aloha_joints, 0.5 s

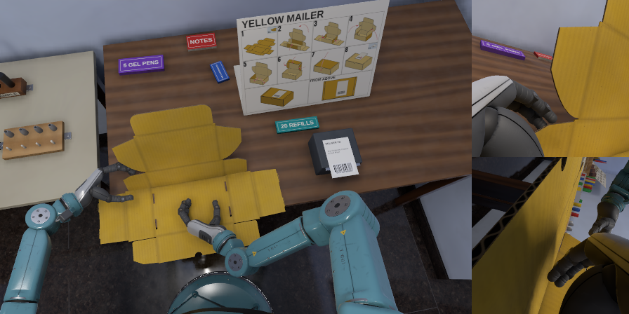R joints 59 23 -125 100 -42 -63 51, 411 -33 790, 85 -10 -51, 17 98 8, 60, tips 9 10 124, 16 84 125, 4 85 125. L joints 20 27 -19 71 106 -50 -14, 492 154 844, -13 -90 -41, -99 14 0, 56, tips 15 -11 124, 21 -83 126, 4 -82 125. Torso joints 348. Base. Camera 209 -88 1736, 33 -7 -94, -17 -99 1
[0.345, 0.478, -0.338, 1.234, 1.842, -0.865, -0.247, 0.58, 0.015, -0.011, 0.124, 0.021, -0.083, 0.126, 0.004, -0.082, 0.125, 1.028, 0.404, -2.175, 1.751, -0.734, -1.106, 0.885, 0.62, 0.009, 0.010, 0.124, 0.016, 0.084, 0.125, 0.004, 0.085, 0.125, 0.348, 0.000, 0.000, 0.000]

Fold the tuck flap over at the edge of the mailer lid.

[0.407, 0.556, -0.203, 1.222, 1.927, -0.983, -0.351, 0.58, 0.015, -0.011, 0.124, 0.021, -0.082, 0.126, 0.004, -0.082, 0.126, 1.027, 0.398, -2.179, 1.728, -0.710, -1.085, 0.885, 0.65, 0.015, 0.008, 0.125, 0.021, 0.085, 0.125, 0.004, 0.086, 0.125, 0.348, 0.000, 0.000, 0.000]
